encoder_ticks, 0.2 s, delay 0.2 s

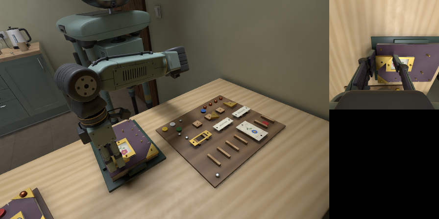R joints -9 113 80 86 -113 -102 16, 643 -321 943, 0 1 -100, -99 12 1, 45. Torso joints 544. Base. Camera 1003 -375 1324, -66 48 -58, 64 76 -10
1944,3334,2958,3024,765,893,2231,45,544,0,0,2048

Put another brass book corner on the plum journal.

1989,3333,2977,2988,771,901,2227,41,544,0,0,2048
